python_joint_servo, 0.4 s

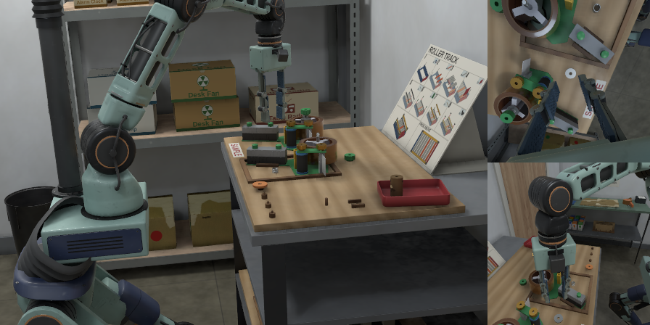R joints -14 29 35 82 -17 75 -70, 448 326 137, 1 0 -100, -87 -49 -1, 40. Torso joints 218. Base. Camera 160 -1558 614, 10 95 -31, 99 -12 -5
arm.servo_j([-0.236, 0.499, 0.619, 1.427, -0.293, 1.301, -1.213])
arm.gripper.move(0.040)
torso.move(0.218)
base.move(0.000, 0.000, 0.000)

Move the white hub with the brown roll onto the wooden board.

arm.servo_j([-0.138, 0.544, 0.592, 1.307, -0.300, 1.369, -1.367])
arm.gripper.move(0.062)
